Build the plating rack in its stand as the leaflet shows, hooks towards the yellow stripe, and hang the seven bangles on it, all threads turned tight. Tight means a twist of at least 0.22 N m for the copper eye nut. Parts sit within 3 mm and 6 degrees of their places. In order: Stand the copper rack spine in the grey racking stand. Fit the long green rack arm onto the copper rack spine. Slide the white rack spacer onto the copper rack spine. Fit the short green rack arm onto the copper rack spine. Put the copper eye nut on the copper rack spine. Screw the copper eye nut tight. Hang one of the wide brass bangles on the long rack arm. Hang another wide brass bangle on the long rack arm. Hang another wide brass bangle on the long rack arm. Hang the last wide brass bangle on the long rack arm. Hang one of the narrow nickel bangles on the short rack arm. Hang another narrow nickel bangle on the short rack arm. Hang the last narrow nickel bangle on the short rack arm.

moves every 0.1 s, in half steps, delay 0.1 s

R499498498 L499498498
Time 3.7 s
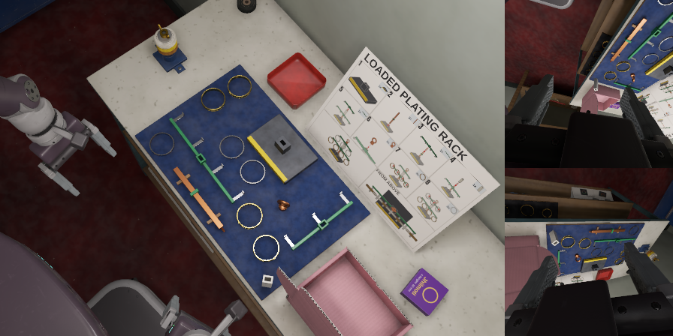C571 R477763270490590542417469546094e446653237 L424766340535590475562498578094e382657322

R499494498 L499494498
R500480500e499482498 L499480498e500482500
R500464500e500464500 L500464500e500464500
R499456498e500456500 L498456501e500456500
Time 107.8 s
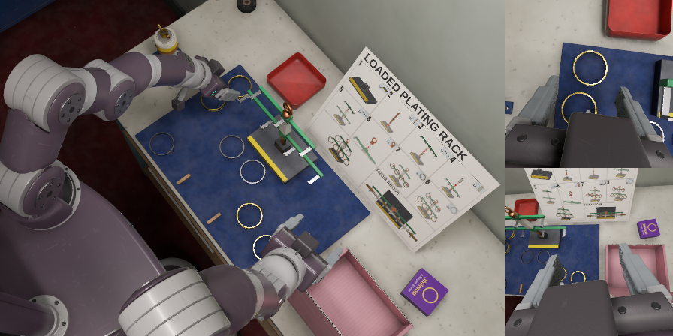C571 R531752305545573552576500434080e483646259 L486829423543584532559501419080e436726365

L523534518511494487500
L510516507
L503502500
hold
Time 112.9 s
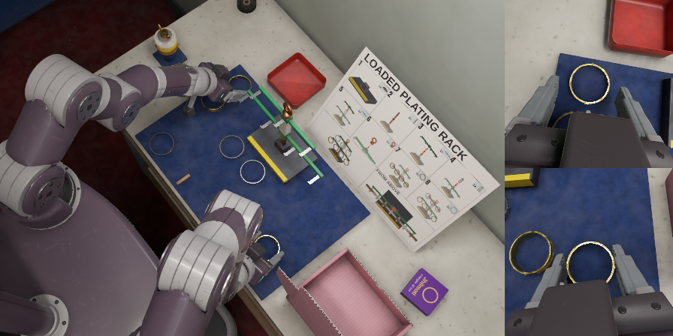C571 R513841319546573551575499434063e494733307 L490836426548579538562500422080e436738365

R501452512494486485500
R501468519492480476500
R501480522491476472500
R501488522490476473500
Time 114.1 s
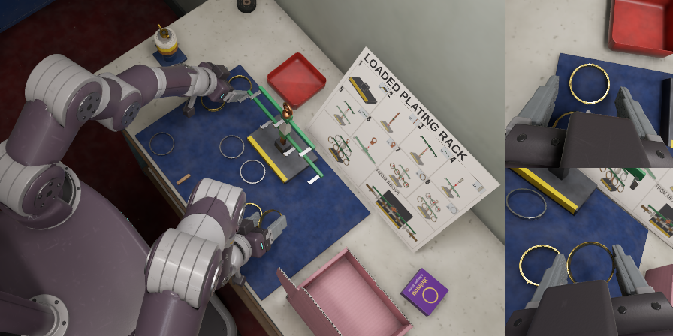C571 R514828333553557562582446480063e487728311 L490835426548579538562500422080e436738365

R501490522490474473500
R501490522491474474500
R499490523491476474500
R499490523491476472500
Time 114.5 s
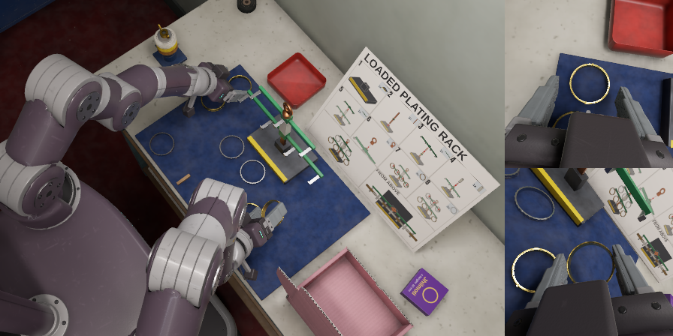C571 R514827338552552568571430500063e488729311 L490835426548579538562500422080e436738365

R499492523491476472500
R500492520490476473500
R498490521491476474500
R498490521491476474500
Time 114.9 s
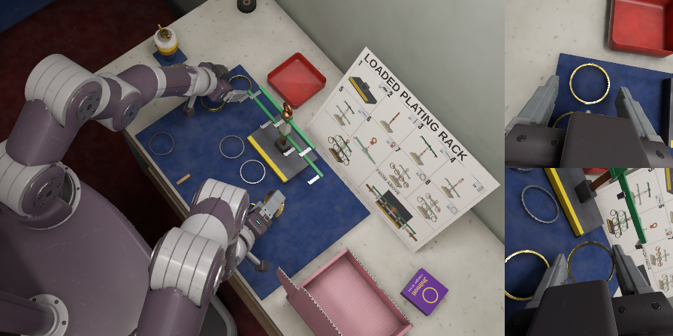C571 R514825344549547574553417517063e489730311 L490835426548579538562500422080e436738365

R499492523490476473500
R499492523490474473500
R498492521490474473500
R498492521490476473500
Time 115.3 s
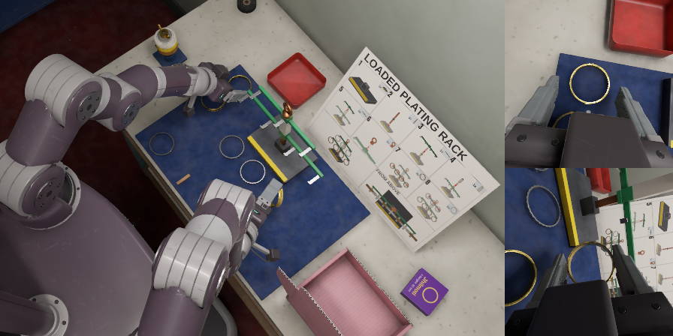C571 R514824349544543579531410532063e491731311 L490835426548579538562500422080e436738365

R498492521491476474500
R498490521491476474500
R498492521490476473500
R498492521490476473500
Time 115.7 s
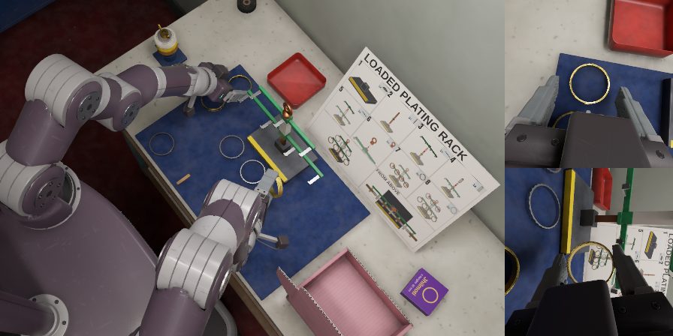C571 R513823354537541583506409542063e493730311 L490835426548579538562500422080e436738365

R498492521490474473500
R498492521490474473500
R501492522491476474500
R505492524491476474500
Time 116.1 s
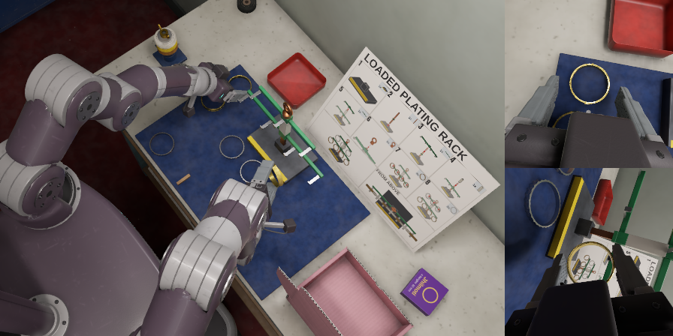C571 R513822359530541586479415548063e496729310 L490835426548579538562500422080e436738365

R521494532492480479500
R534494539494486485500
R537496533
R528496521
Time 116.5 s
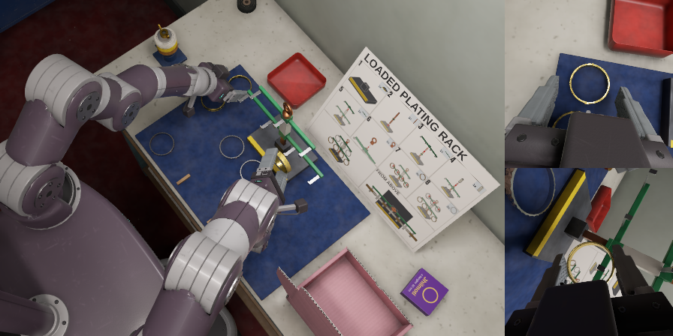C571 R518821368524542588461421548063e500728310 L490835426548579538562500422080e436738365

R516496508
hold
hold
R498498497
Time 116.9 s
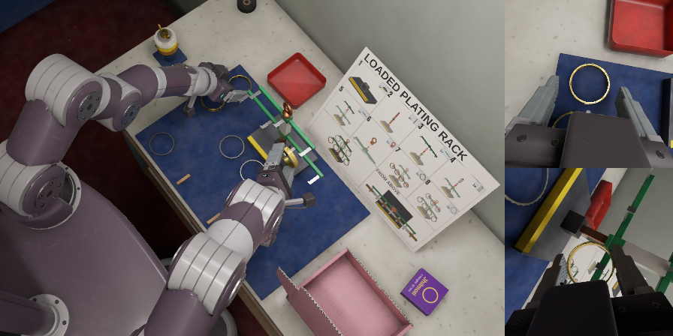C571 R521821370524542587462421548063e502728310 L490835426548579538562500422080e436738365

hold
hold
hold
R499498496
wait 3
R502502506
R506506511500498500500
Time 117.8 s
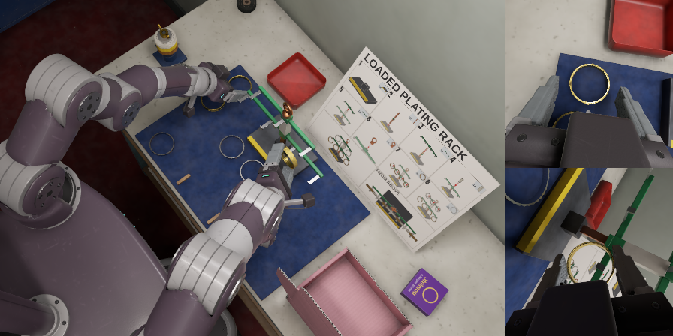C571 R521821369524542587462421548063e502728310 L490835426548579538562500422080e436738365

R503510508
R501514502
R500516497
R499514496500500500517
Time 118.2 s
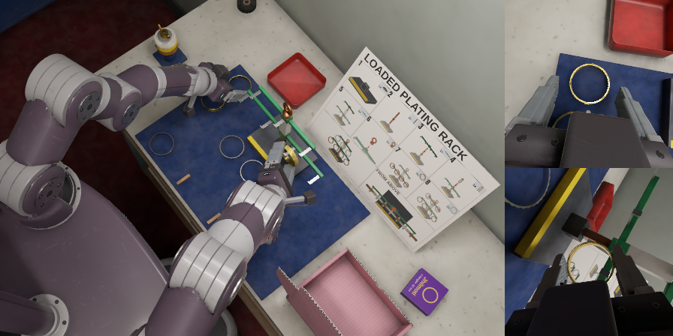C571 R522823371523542588461421548063e502731310 L490836426548579538562500422080e436738365

hold
hold
R500498497
hold
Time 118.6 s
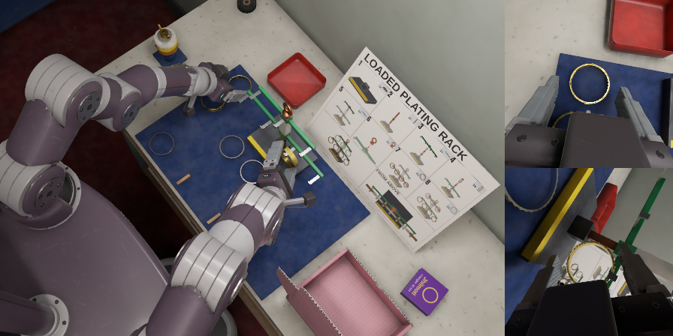C571 R522825371523542588461421548080e502733310 L490835426548579538562500422080e436738365

hold
hold
R479498481 L515502507502500499497e514502512
R457496462500502503500 L527508513
R446488440500508507500 L520514510
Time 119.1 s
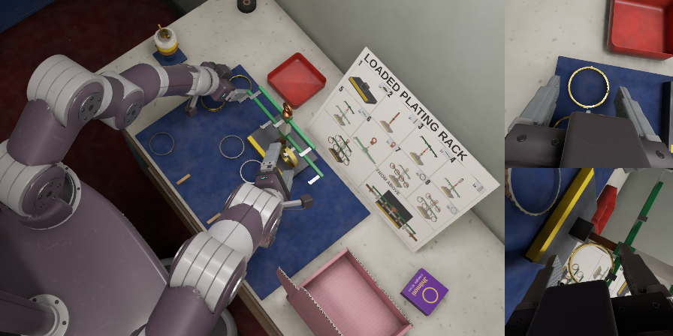C571 R519825368523543587462421549080e502732310 L492836427548578539562500422077e437738366

R447478428501514514500 L507516502
R458476429501518522500 L504518499
R473478443502520526500 L506518501e509520506
R488488467503514518500 L506512501e508512507
